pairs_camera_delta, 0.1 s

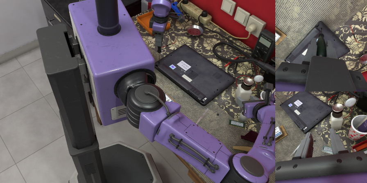R 411 34 1150, -8 -27 96, 99 -8 6, 42. L 98 -230 1381, 0 63 78, 27 -75 61, 23. Base. Camera 1096, -1 -63 -78

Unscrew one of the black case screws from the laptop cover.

L: position x=+0 y=-2 z=+1 rotation rx=+0.1 ry=+13.4 rz=+16.6 grip=-23 | base forward=+0 left=+0 turn_left=+0.0
